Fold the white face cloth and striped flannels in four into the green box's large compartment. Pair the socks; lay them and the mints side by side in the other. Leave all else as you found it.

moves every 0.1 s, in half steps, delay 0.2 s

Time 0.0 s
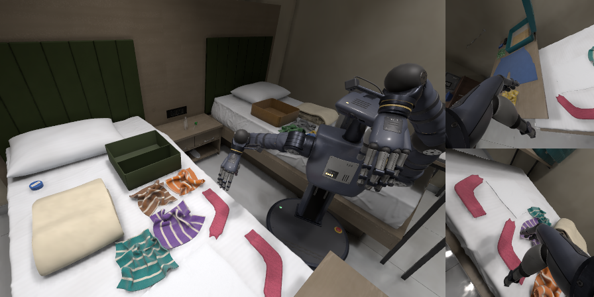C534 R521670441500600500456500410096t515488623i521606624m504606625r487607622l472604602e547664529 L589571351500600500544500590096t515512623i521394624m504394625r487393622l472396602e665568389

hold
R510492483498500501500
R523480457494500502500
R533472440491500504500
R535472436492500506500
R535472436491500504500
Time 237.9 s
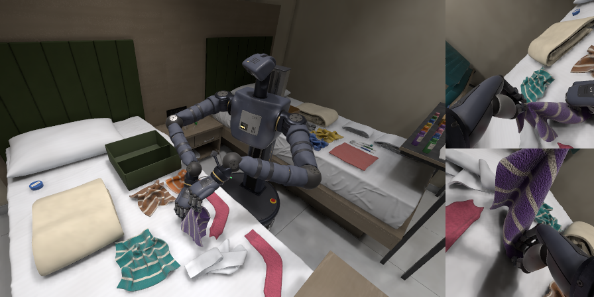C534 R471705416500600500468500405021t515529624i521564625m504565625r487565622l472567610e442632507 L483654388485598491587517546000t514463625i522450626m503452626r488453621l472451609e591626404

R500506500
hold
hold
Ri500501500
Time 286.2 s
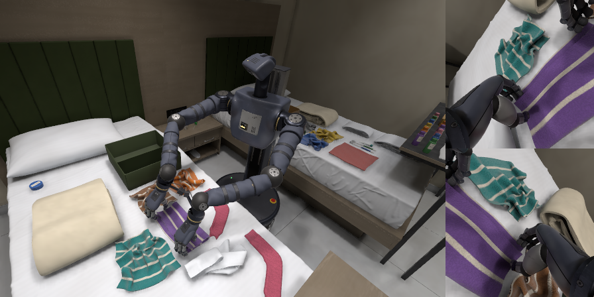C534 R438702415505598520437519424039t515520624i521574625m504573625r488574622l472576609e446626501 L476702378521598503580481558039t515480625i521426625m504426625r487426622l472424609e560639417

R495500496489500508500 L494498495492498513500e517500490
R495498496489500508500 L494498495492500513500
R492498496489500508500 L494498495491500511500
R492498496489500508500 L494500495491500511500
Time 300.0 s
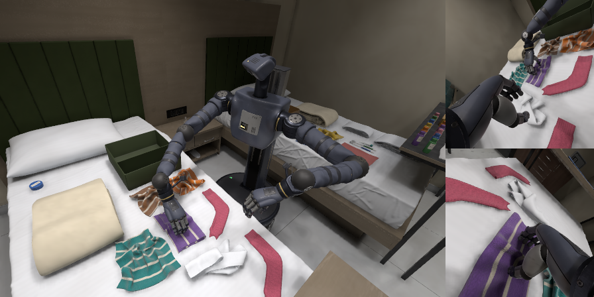C534 R463703401500600500568500427064t515507624i521586625m504585625r488584622l472588610e459637492 L539654385483599499598517504038t515480625i521426625m504426625r487426622l472424609e642621417

hold
R498500501l499502499
R498498501l499502499
R498498501499500498500
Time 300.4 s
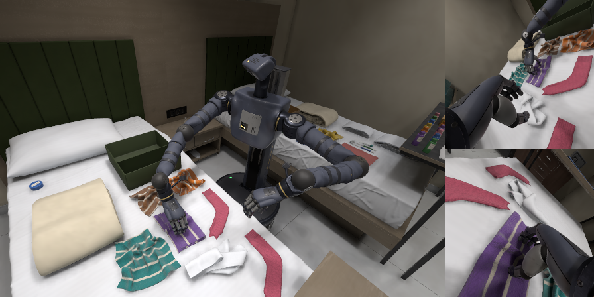C534 R463703402500600500568500427063t515508624i521585625m504586625r488586622l473587610e458637492 L539654385483599499598517504038t515480625i521426625m504426625r487426622l472424609e642621417

hold
R498500501
R498500501
R498500501
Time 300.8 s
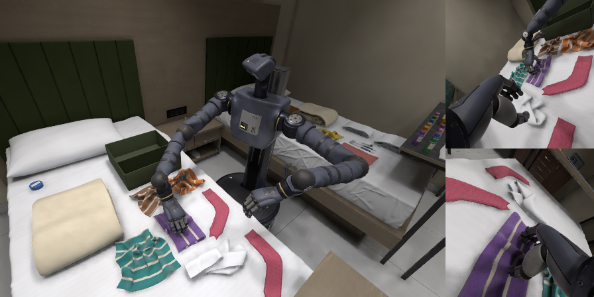C534 R463703402501600499568499427063t515508624i521585625m504586625r488586622l473585610e458637492 L539654385483599499598517504038t515480625i521426625m504426625r487426622l472424609e642621417

R498500501
hold
R498500501497500500500
R498500501
R497500502e496494501
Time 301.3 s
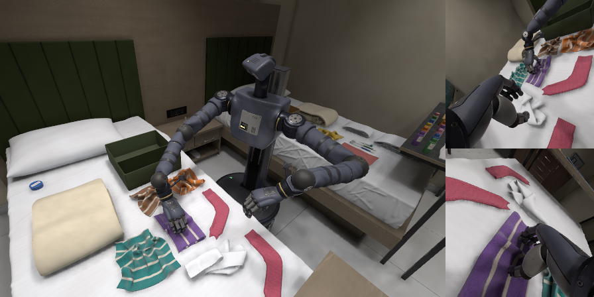C534 R462703402501600499568499427063t515508624i521585625m504586625r488586622l473585610e458637493 L539654385483599499598517504038t515480625i521426625m504426625r487426622l472424609e642621417

hold
R498502501
R500506500
R500508500
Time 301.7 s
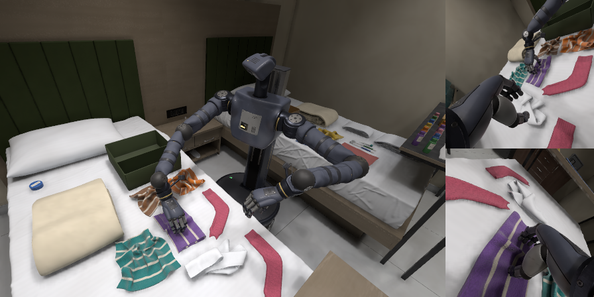C534 R462703402501600498568498427063t515508624i521585625m504586625r488586622l473585610e457637493 L539654385483599499598517504038t515480625i521426625m504426625r487426622l472424609e642620417

R500508500
R501508502
R501508502
hold
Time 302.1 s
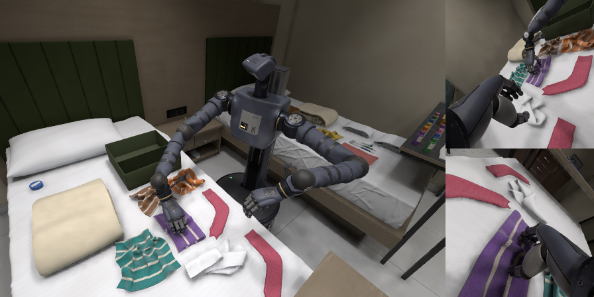C534 R462705402501600498568498427063t515508624i521585625m504586625r488586622l473585610e458637493 L539654385483599499598517504038t515480625i521426625m504426625r487426622l472424609e642620417

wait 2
Rt501506500i500495500m500495500r500495500l499501499
Rl499501499
Ri500495500m500495500r500495500l499501499
Rt500505500i500495500m500495500r500495500l500503498
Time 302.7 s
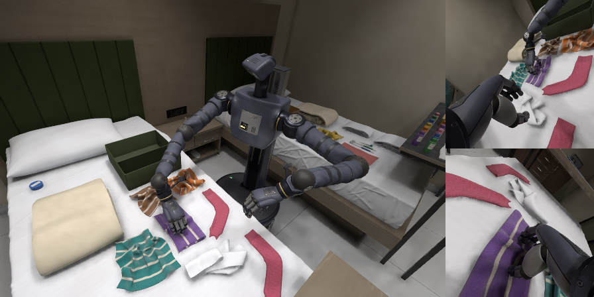C534 R462705402501600498568498427062t515508624i521584625m504585625r488585622l473584610e458638493 L539654385483599499598517504038t515480625i521426625m504426625r487426622l472424609e642620417

Rt500505500i500495500m500495500r500495500
Rt500505500i500495500m500495500r500495500l499506498
Rt500505500i500495500m500495500r500495500l499508498
Rt500505500i500495500m500495500r500495500
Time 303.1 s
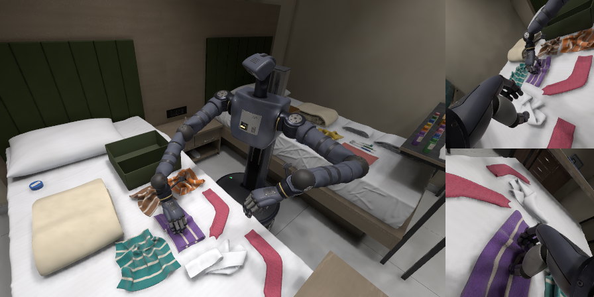C534 R462705402501600498568498427052t515512624i521579625m504579625r488578622l474582611e458638493 L540654385483599499598517504038t515480625i521426625m504426625r487426622l472424609e642620417

Rt500505500i500495500m500495500r500495500
Rt500505500i500495500m500495500r500495500
Rt500505500i500495500m500495500r500495500
Rt500505500i500494500m500495500r500495500
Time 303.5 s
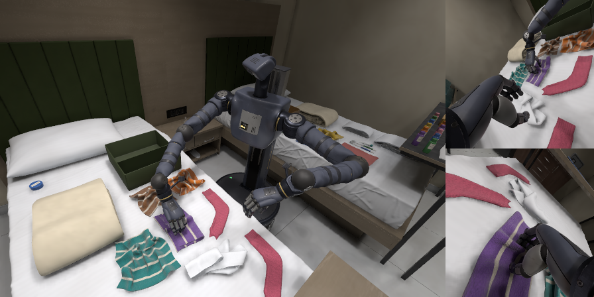C534 R462705402501600498568498427045t515514624i521574625m504574625r488573622l473589609e458638493 L540654385483599499598517504038t515480625i521426625m504426625r487426622l472424609e642620417

Rt500505500i500494500m500495500r500495500
Rt500506500i500494500m500495500r500495500
Ri500494500m500495500r500495500
Rt500506500i500493500m500494500r500495500
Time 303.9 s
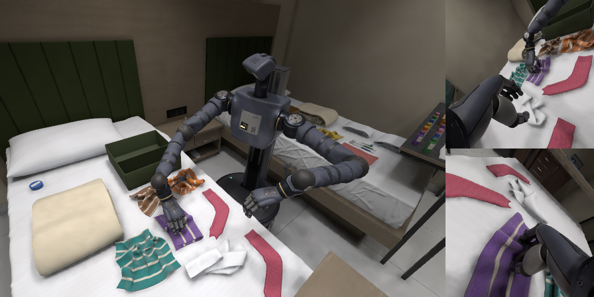C534 R462705402501600498568498427036t515517625i521568626m504568626r488566622l473590609e458638493 L540654385483599499598517504038t515480625i521426625m504426625r487426622l472424609e642620417

Rt500506500i500493500m500494500r500495500
Rt500507499i500492499m500494499r500494500
Rt500508499i500492499m500494499r500494500
Ri500492499m500494499r500494500
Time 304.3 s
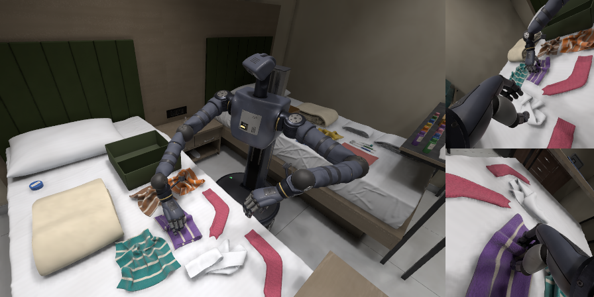C534 R462705402501600498568498427027t515521625i521562626m504563626r488561622l473590609e458638493 L540654385483599499598517504038t515480625i521426625m504426625r487426622l472424609e642620417

Rt500506500i500493500r500494500
Rt500502500i500492499m500495500r500494500
Ri500491498m500495500r500494499
Ri500494498m500495500
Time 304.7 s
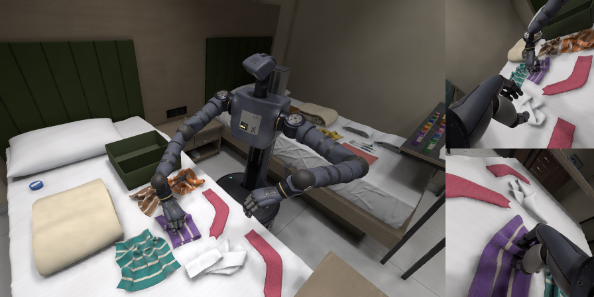C534 R462705402501600498568498427017t515524625i521556627m504557625r488553622l472590609e458638493 L540654385483599499598517504038t515480625i521426625m504426625r487426622l472424609e642620417

Ri500496499m500494499
Rm500494499
Rt501506499m500496499
Rt502522495i499489496m500495497
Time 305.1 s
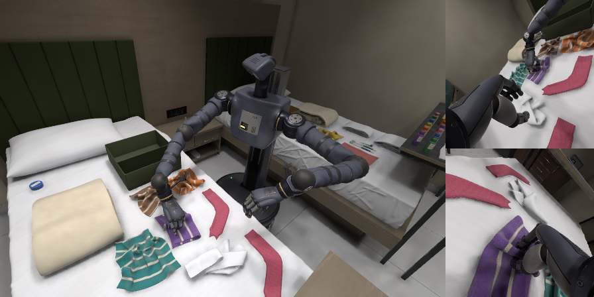C534 R462705402501600498568498427015t514522625i521552626m504553626r488548622l472590609e458638493 L540654385483599499598517504038t515480625i521426625m504426625r487426622l472424609e642620417

Rt504537487i498481492m500492495l500499500
Rt506546479i497476488m501488493l500498501
Rt506544479i497476487
Rl500498501
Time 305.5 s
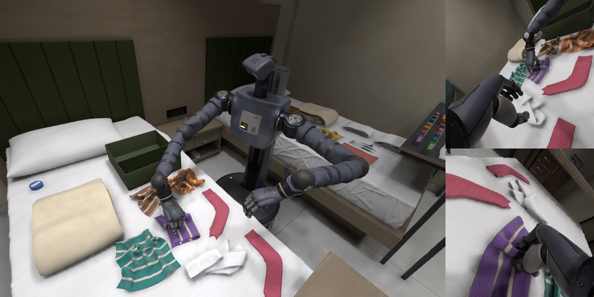C534 R462705402501600498568498427009t515526625i521550626m504551625r488548622l472590609e458638493 L540654385483599499598517504038t515480625i521426625m504426625r487426622l472424609e642620417

Rt506543479i497475487m502488494
Rm502487494l501500500
Rt506543479
Rm500486493
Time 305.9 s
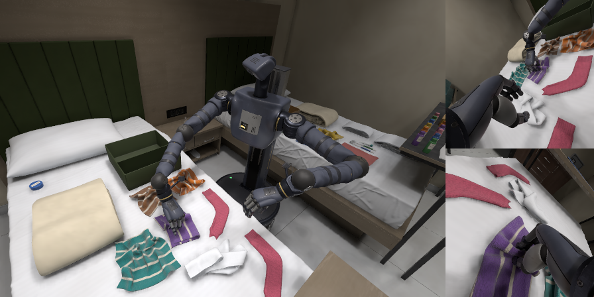C534 R462705402501600498568498427007t514529624i521550626m503550625r488548622l472588610e458638493 L539654385483599499598517504038t515480625i521426625m504426625r487426622l472424609e642620417

hold
Rt505544479
hold
hold
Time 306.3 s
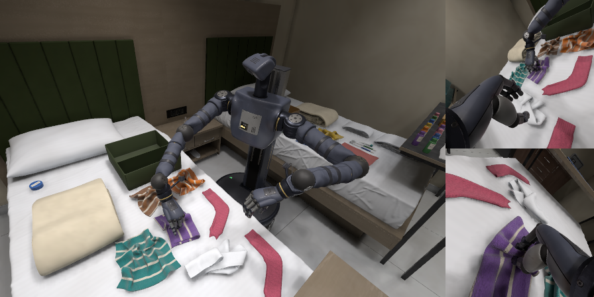C534 R462705402501600498568498427007t515528624i522550625m504550626r488548622l473588610e458638493 L540654385483599499598517504038t515480625i521426625m504426625r487426622l472424609e642620417

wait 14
R498498501
R498490501
R498486501
R500484500
R499482498
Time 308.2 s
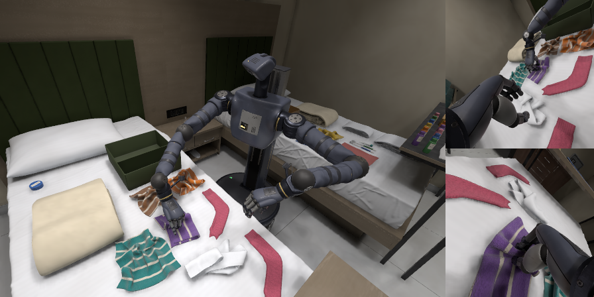C534 R462704402501600498568498427007t515528624i522550626m504550626r488548622l473588610e457637493 L539654385483599499598517504038t515480625i521426625m504426625r487426622l472424609e642621417

R500482500
R500482500
R500482500
R502478503502504499500
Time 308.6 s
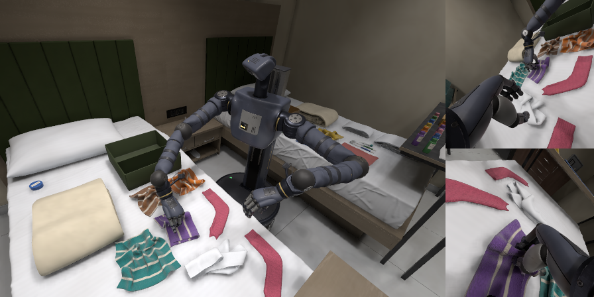C534 R462701402501600498568498427007t515528624i522550626m504550626r488548622l473588610e455636494 L539654385483599499598517504038t515480625i521426625m504426625r487426622l472424609e642620417

R502472506502508499500
R502468506500510500500
R502468506500510500500
R502470506499510498500e475478517
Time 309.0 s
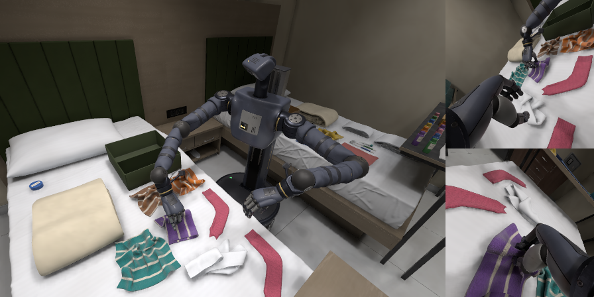C534 R462696403502600499566498425007t515528624i522550626m504550626r488548622l473588610e452633496 L539654385483599499598517504038t515480625i521426625m504426625r487426622l472424609e642620417

R501470504499510498500e477472516
R503470505500510500500e482478515
R503468505500510500500e483478514
R503468505499510498500
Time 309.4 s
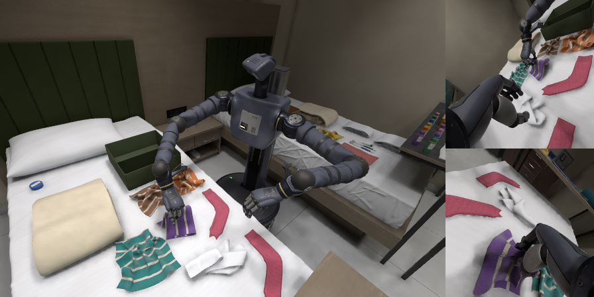C534 R462689404502600498560497420007t514528624i522550626m504550626r488548622l473588610e447628500 L539654385483599499598517504038t515480625i521426625m504426625r487426622l472424609e642621417

R502468506499510498500
R502470506500510500500
R502470506500510500500
R502482503
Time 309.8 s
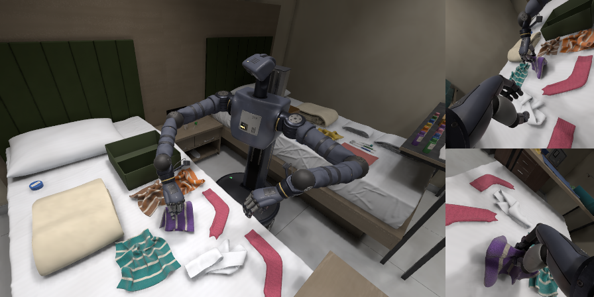C534 R463682405502600497554497416007t514528624i522550626m504550626r487548622l473588610e443624503 L539654385483599499598517504038t515480625i521426625m504426625r487426622l472424609e642621417

R500494500500502500500
hold
hold
hold
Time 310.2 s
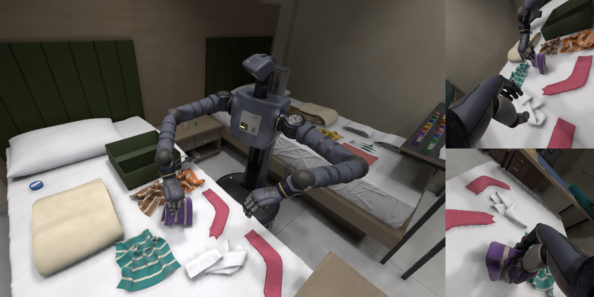C534 R463678406502600497550496414007t513528624i522550625m504550626r487549622l473588610e442621505 L539654385483599499598517504038t515480625i521426625m504426625r487426622l472424609e642621417

hold
hold
hold
hold
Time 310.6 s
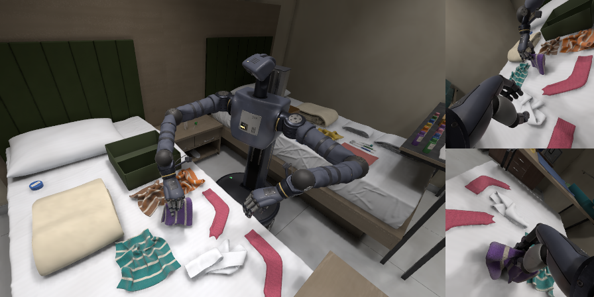C534 R463678406502600497550497414007t513528624i522550625m504550626r487549622l473588610e442621505 L539654385483599499598517504038t515480625i521426625m504426625r487426622l472424609e642621417

hold
hold
hold
hold
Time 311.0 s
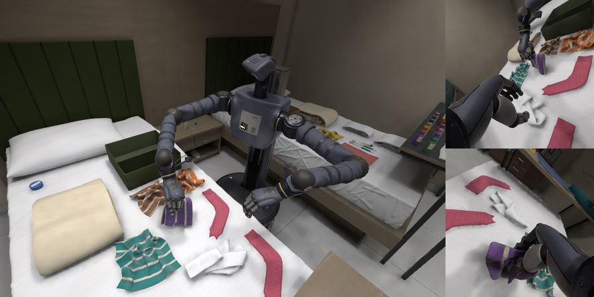C534 R463679406502600497550497414007t513528624i522550625m504550626r487549622l473588610e442621505 L539654385483599499598517504038t515480625i521426625m504426625r487426622l472424609e642621417

hold
hold
hold
hold
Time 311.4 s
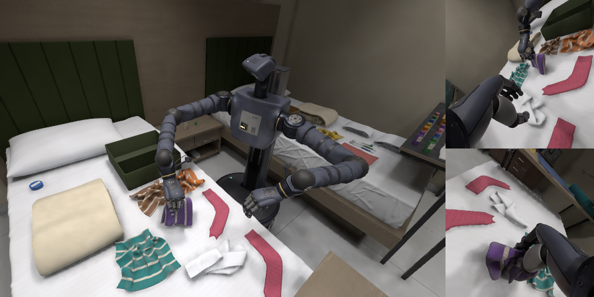C534 R463679406502600497550497414007t513528624i522550625m504550626r487549622l473588610e442621505 L539654385483599499598517504038t515480625i521426625m504426625r487426622l472424609e642621417

hold
hold
R498496504500502500500 L498498501
R493480517500510500500 L495488506
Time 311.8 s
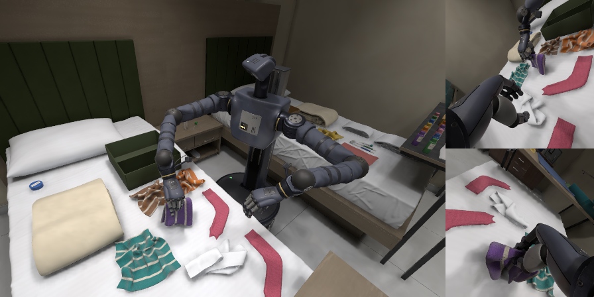C534 R463679406502600497550497414007t513528624i522550625m504550626r487549622l473588610e442621505 L539654385483599499598517504038t515480625i521426625m504426625r487426622l472424609e642621417

R485462530497518500500 L489476515500498503500
R480454538497522500500 L485472520
R479452539499524498500t507544479m502485492 L485472520
R480454538499524498500e475454547 L485472518501498502500
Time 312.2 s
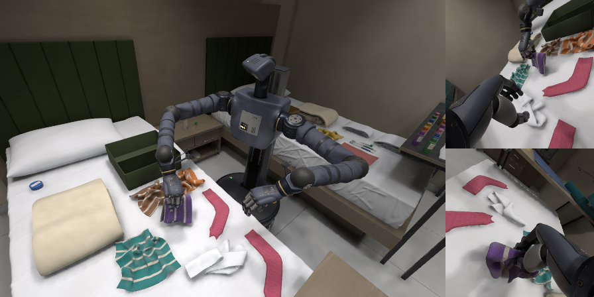C534 R462675409502600496544496410007t513529624i522550625m504550626r487549622l473588610e438618509 L538651386482598499598518504038t515480625i521426625m504426625r487426622l472424609e642620417

R480454538499524498500e479450547 L485472518500498503500
R480452538499522498500e482460544 L485472518500498503500
R480454538500522500500e485466545 L485472518
R479454537500524500500t509545479e488464542 L485472518498498501500
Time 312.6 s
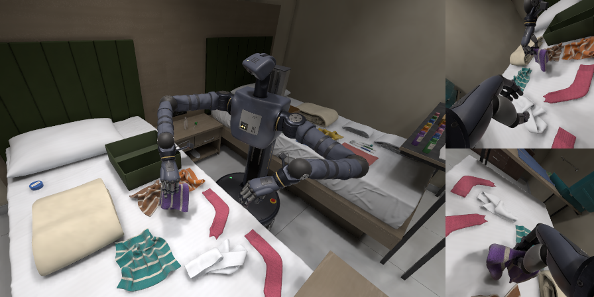C534 R458666416502600495530494405006t512529624i522549625m503550626r487549622l473588610e432608520 L535646389481598499598519505038t515480625i521426625m504426625r487426622l472424609e641619416

R479458539499524498500e490468544 L485474520
R473468546499520498500 L475474527500498503500
R465480554500518500500t509545478 L465476537
R458488559500518500500 L460478543501498502500
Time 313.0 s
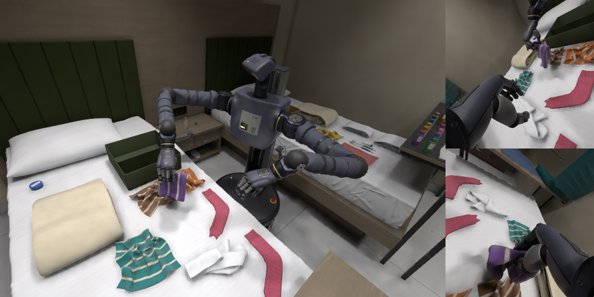C534 R453655426501600493510493401006t511529624i522549625m502551627r487550622l472588609e429601530 L532639394480598498598520507038t515480625i521426625m504426625r487426622l472424609e639618415

R456490558500518500500t510545478 L460476543
R457488557500516500500r501493496 L461478542500498500500e468490483
R460488558500516500500 L463478541e461486483
R458490559501518502500 L461476542500498503500e460488484
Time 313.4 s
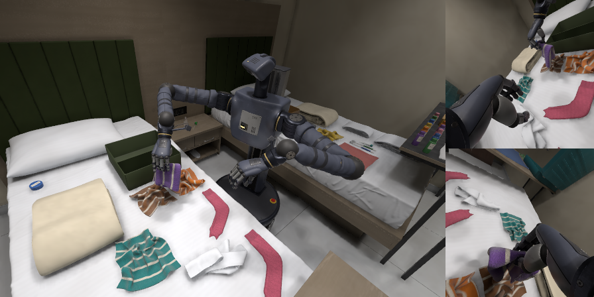C534 R444651438500600492497492400006t510529624i522549625m502551627r487550623l472588609e427600544 L524634403479598498597521508038t515480625i521426625m504426625r487426622l472424609e633618411

R458488559500518500500r502494497 L461476542
R458488559500518500500 L461478542
R458488559500516500500 L461478542500498500500
R460488558500516500500 L461478542
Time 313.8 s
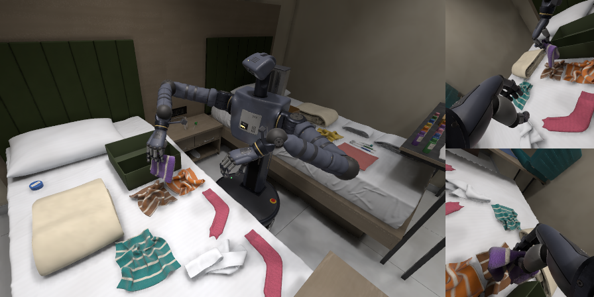C534 R435649451499600492484492402006t510529624i522549625m502551627r487549622l472588610e426599558 L515629412478597498597522509038t515480625i521426625m504426625r487426622l472424609e624615408

R460488558500518500500r501494497 L461476542500498503500
R460488558500518500500 L461476542
R457488557500518500500 L461478542e448478493
R457490557502518499500e515506548 L461478542500498500500
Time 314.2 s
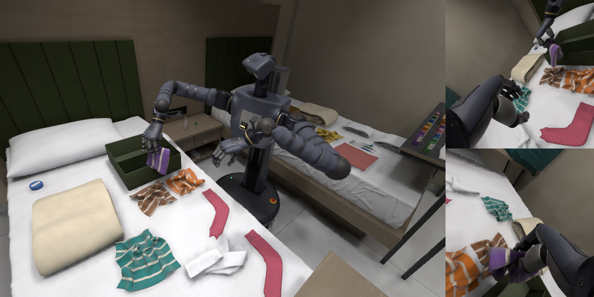C534 R427647462498600491473491404006t509529624i522549625m502551627r488549622l472588609e427602571 L508625420478597497597523511038t515480625i521426625m504426625r487426622l472424609e613613405

R458490559502518499500 L460476543
R456492558500516500500 L456480546500498503500
R454500559501516502500 L451486549500498503500
R451504559501518502500 L450486550
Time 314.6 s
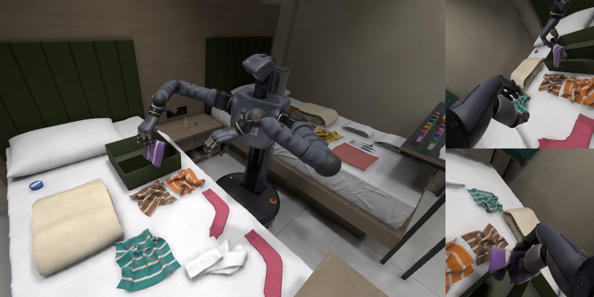C534 R417644476497600492459492409006t509529624i522549625m502551627r487549622l472588609e430604582 L498619430477597497597523512038t515480625i521426625m504426625r487426622l472424609e601608403

R451504559500518500500 L448486551500498500500
R452504561500516500500 L450488550
R454502559500516500500 L450488550500498503500
R453502558500518500500 L450486550500498503500
